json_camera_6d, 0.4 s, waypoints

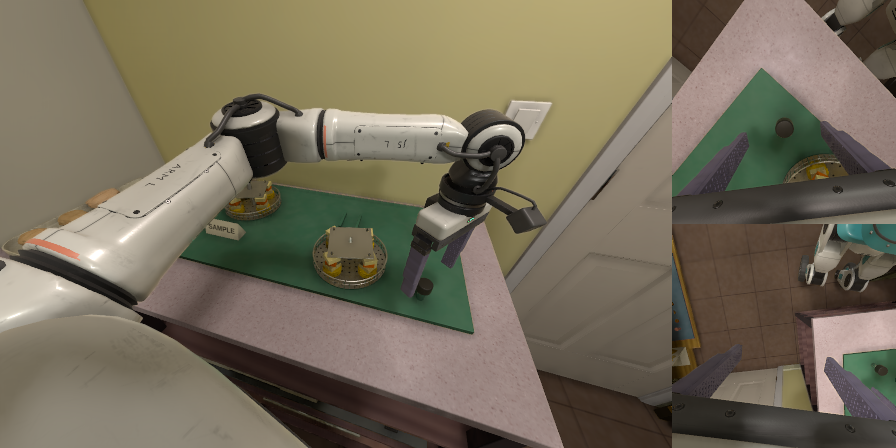R 427 107 137, 0 78 63, -85 -33 41, 128. L 184 98 440, 0 77 63, -83 35 -43, 112. Base. Head 32 39. Camera 432, 0 -78 -63
{"right": {"position": [0.427, 0.107, 0.137], "rotation": [-0.522, 0.536, -0.663, -0.853, -0.327, 0.407], "gripper": 0.128}, "left": {"position": [0.184, 0.098, 0.440], "rotation": [0.559, 0.527, -0.640, -0.829, 0.351, -0.434], "gripper": 0.112}, "base": [0.000, 0.000, 0.000], "head": [0.550, 0.682]}

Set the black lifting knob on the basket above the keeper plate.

{"right": {"position": [0.427, 0.107, 0.137], "rotation": [-0.522, 0.536, -0.663, -0.853, -0.328, 0.407], "gripper": 0.128}, "left": {"position": [0.183, 0.127, 0.463], "rotation": [0.557, 0.517, -0.650, -0.830, 0.354, -0.431], "gripper": 0.112}, "base": [0.000, 0.000, 0.000], "head": [0.550, 0.682]}
